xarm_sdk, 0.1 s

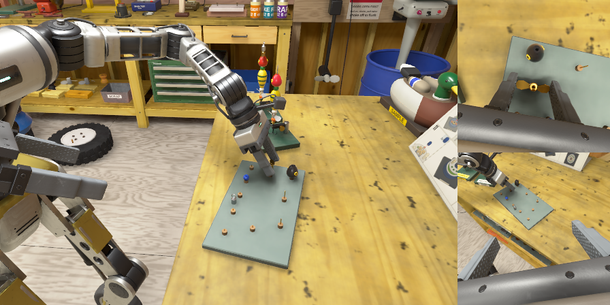R 379 -102 280, 51 64 -58, 84 -52 16, 110. L 531 294 51, 50 2 -87, 4 -100 0, 49. Base. Camera 654 -317 505, -30 77 -56, 94 35 -1
right.set_servo_cartesian([378.6, -101.7, 279.6, 164.5, -52.9, 70.7])
right.set_gripper_position(850)
left.set_servo_cartesian([531.1, 294.1, 50.9, 180.0, -30.1, 2.0])
left.set_gripper_position(378)
base.move(0.0, 0.0, 0.0)

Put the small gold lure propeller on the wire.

left.set_servo_cartesian([530.5, 296.9, 87.9, 180.0, -30.1, 2.5])
left.set_gripper_position(351)
base.move(-0.1, 0.0, 0.0)
